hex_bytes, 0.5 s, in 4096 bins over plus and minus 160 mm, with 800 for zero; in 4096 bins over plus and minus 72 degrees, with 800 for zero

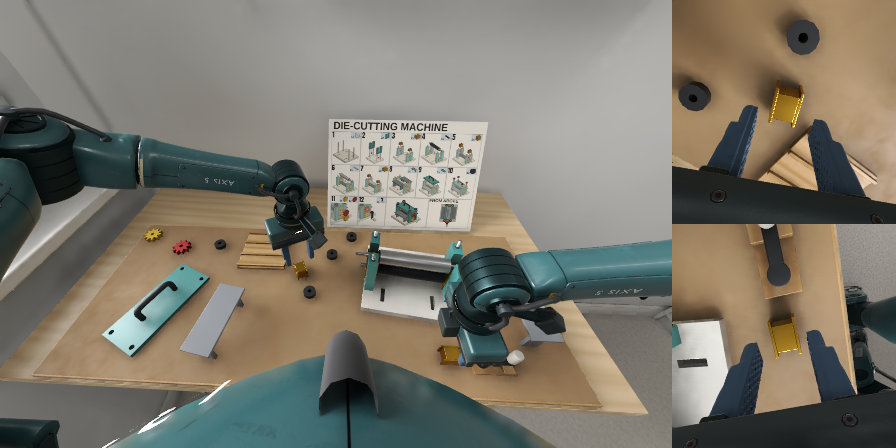R 220 462 161, 17 99 -1, -3 0 -100, 39. L -85 463 358, -1 100 0, -91 -1 -41, 44. Base. Camera 541, 0 71 71, 100 0 0

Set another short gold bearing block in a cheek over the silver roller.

7ED7FC84E800800800A637F88158667FF805814A50800800800
